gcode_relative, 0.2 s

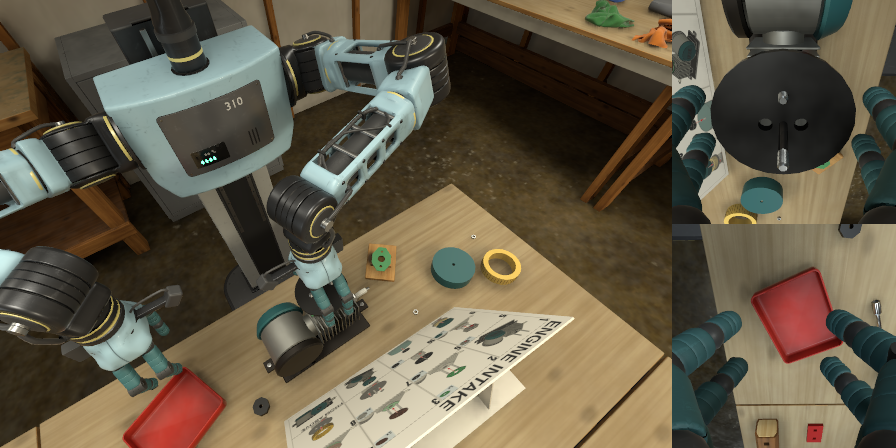R 411 -264 216, 0 0 -100, 100 0 0, 54, tips 18 -35 131, 19 35 131, -19 34 131, -19 -35 131. L 445 6 185, 0 0 -100, -100 1 0, 101, tips 19 59 131, 19 -59 131, -19 -59 131, -19 58 131. Base. Camera 706 -87 723, -54 28 -79, 54 84 -7

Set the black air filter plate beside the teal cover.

T1 G91 G1 X0.0 Y0.0 Z0.0 A0.0 B0.0 C0.0 S53.9
T2 G91 G1 X0.0 Y0.0 Z0.0 A0.0 B0.0 C0.0 S87.6
T2 M100 (thumb) 0.0 -11.2 0.1
T2 M100 (index) 0.0 11.4 0.1
T2 M100 (middle) 0.0 11.0 0.2
T2 M100 (ring) 0.0 -12.0 0.2
